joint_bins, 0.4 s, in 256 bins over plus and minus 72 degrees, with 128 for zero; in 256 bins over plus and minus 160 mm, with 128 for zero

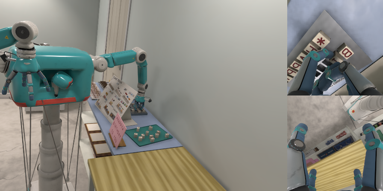R joints 91 52 -50 94 103 -115 -24, 442 -198 441, 0 0 -100, 0 100 0, 126, tips 0 -73 123, 72 0 123, 0 72 123, -72 0 123. L joints 8 107 -108 88 24 23 -128, -29 700 32, 0 -4 -100, 98 -21 1, 0, tips 0 -24 80, 13 0 123, 0 5 96, -17 0 124. Torso joints 539. Base. Camera 1288 -327 759, -73 59 -34, 58 80 15

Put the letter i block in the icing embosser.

128 128 128 128 128 128 128 255 128 128 128 128 128 128 128 128 128 128 128 128 128 129 128 129 127 128 128 0 128 128 128 138 128 134 128 128 128 126 128 130 128 128 128 128
